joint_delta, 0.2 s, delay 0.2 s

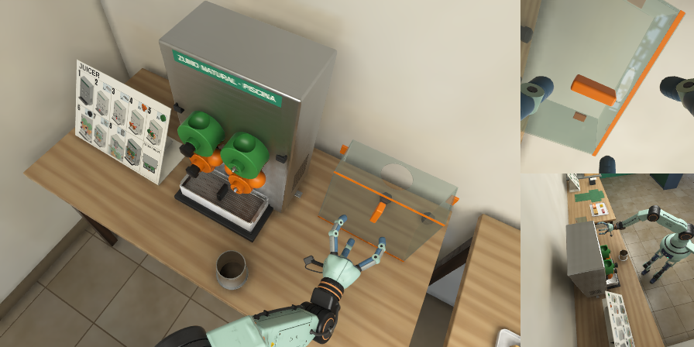R joints 54 54 76 -33 -56 34, 545 -606 234, 90 -44 1, -4 -6 100, 107, tips 0 -62 146, 53 31 147, -53 31 147. Torso joints 198. Base. Camera 162 -371 1095, 53 4 -84, 10 -99 2

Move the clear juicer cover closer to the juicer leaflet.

R499564366475550499501t500500500i500500500m500500500 B500500500
